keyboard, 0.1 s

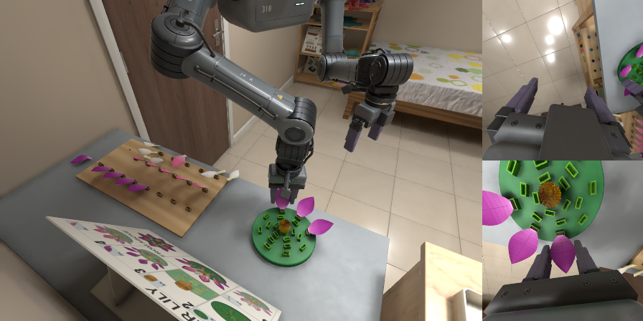R 113 558 446, -1 100 4, -100 -1 5, 45. L 346 430 553, 0 100 0, -86 0 -51, 94. Base. Camera 1421, -1 67 74, 100 2 0

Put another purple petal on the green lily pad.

R> f1 x2
